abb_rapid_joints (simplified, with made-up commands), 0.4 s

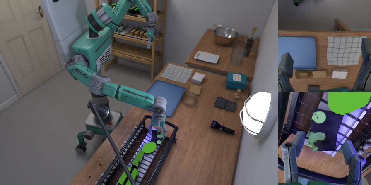R joints 110 41 46 54 -60 -75 -87, 634 -520 981, 0 0 -100, -100 0 0, 72. L joints 152 25 42 108 -39 -71 49, 433 191 1175, 0 0 -100, 0 100 0, 116. Torso joints 342. Base. Camera 734 -1293 1925, -20 74 -64, 97 25 -1
T_ROB_R: MoveAbsJ [109.7,41.2,46.3,54.4,-59.6,-75.3,-86.7], v10, fine, tool0;
T_ROB_R: g_MoveTo 72.5;
T_ROB_L: MoveAbsJ [152.2,25.2,42.2,107.7,-38.8,-70.5,48.6], v10, fine, tool0;
T_ROB_L: g_MoveTo 116.0;
Set_torso [342.2];
Set_base [0.0,0.0,0.0];

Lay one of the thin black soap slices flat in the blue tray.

T_ROB_R: MoveAbsJ [104.9,41.2,48.2,53.3,-60.9,-72.3,-86.8], v100, fine, tool0;
T_ROB_L: MoveAbsJ [152.2,25.2,42.1,107.9,-38.9,-70.3,48.7], v10, fine, tool0;
Set_torso [343.6];
Set_base [0.0,-0.2,0.0];
